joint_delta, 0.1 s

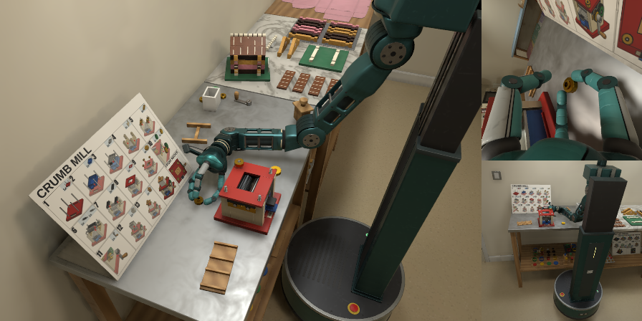R joints -18 22 65 105 -74 83, 477 368 884, -1 90 -44, 1 -44 -90, 38, tips 0 -28 152, 23 14 153, -23 13 152. Torso joints 637. Base. Camera 89 965 1700, 28 -67 -69, -92 -39 0

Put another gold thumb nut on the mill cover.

R500500496500500497483t500510500i491495499m508495500 B500500500
